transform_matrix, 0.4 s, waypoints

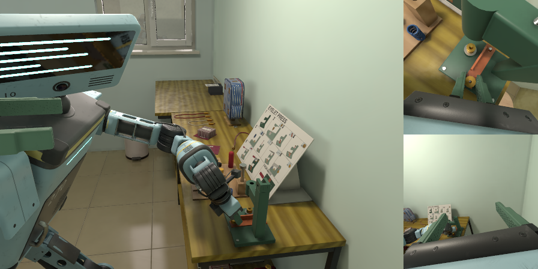R 332 -392 1318, 93 37 -7, 37 -93 2, 110. L 618 40 820, 42 25 -87, 51 -86 0, 23. Base. Camera 512 -693 1431, -1 92 -40, 100 1 1
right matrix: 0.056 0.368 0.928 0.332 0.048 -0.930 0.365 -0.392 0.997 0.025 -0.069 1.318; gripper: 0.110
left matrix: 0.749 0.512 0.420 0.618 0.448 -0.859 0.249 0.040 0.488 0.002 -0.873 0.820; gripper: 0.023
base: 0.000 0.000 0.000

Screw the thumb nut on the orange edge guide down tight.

right matrix: 0.056 0.368 0.928 0.332 0.048 -0.930 0.365 -0.392 0.997 0.024 -0.070 1.317
left matrix: 0.749 0.512 0.420 0.617 0.448 -0.859 0.248 0.037 0.488 0.003 -0.873 0.817; gripper: 0.038
